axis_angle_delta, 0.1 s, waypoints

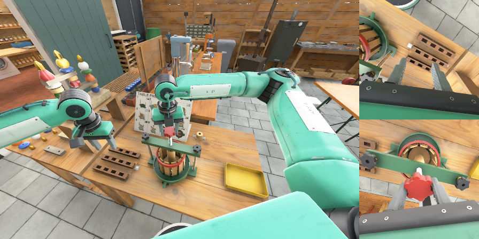R 484 -58 310, -1 0 -100, -8 -100 0, 50. L 483 201 293, 1 0 -100, 20 98 0, 51. Base. Camera 136 -19 698, 72 -18 -67, -24 -97 0

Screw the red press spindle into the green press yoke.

right position: 0.0 -0.1 -0.4; rotation: 0.00 0.00 -1.00 40.5; gripper: 3.9
left position: 0.0 0.0 0.1; rotation: -0.25 -0.70 0.67 0.2
base: 0.0 0.0 0.0
